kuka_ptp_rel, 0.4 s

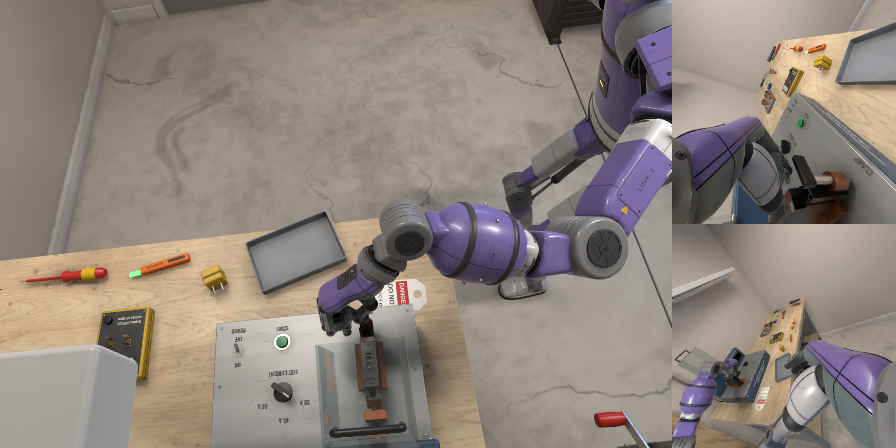R joints 88 61 -23 133 -81 72 -81, 368 -82 408, -11 88 -46, 98 2 -19, 96, tips 15 -12 123, 21 106 124, 4 106 125, -13 107 122. L joints 85 50 -40 72 32 -76 -4, 630 494 191, 0 53 -85, -100 0 0, 0, tips 22 -44 81, 17 -48 125, 6 -43 75, -10 -40 66. Torso joints 473. Camera 576 710 978, 7 -47 -88, -99 7 -11

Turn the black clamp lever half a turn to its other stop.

R: PTP_REL {A1 -0.06, A2 0.03, A3 0.03, A4 -0.06, A5 0.03, A6 -0.02, A7 -0.09}
L: PTP_REL {A1 -1.03, A2 -1.03, A3 -0.45, A4 3.52, A5 -1.56, A6 -2.36, A7 3.29}
